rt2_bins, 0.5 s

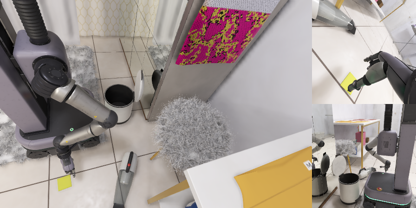R 48 -353 160, -4 -2 -100, 14 -99 2, 55, tips 13 -8 104, 13 83 106, 5 37 62, -9 34 55. Camera 213 -658 1197, 36 50 -79, 92 -31 23

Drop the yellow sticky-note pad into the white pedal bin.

0 82 112 100 136 123 119 79 128 128 128 128 128 128 128 128 128 128 128 128
